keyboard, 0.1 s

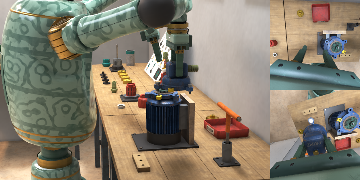R 130 278 1406, 0 100 0, -15 0 99, 54. L 90 284 1710, 26 97 -1, -7 1 -100, 55. Base. Camera 582, 0 23 97, 100 1 0

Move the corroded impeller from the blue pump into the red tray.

R> d1 s11 x10 L> d2 f1 s25 e1 l2 x5
